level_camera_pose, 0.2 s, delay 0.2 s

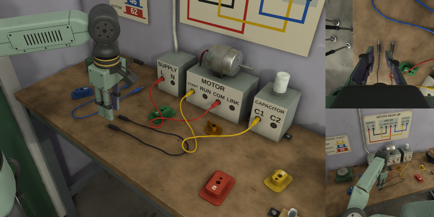R -156 474 624, -9 99 6, 51 -1 86, 30. Base. Camera 549, -2 61 79, 100 3 0
R461618406491599506551499586030 B500500500

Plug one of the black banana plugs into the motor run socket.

R460619406491599505550500587030
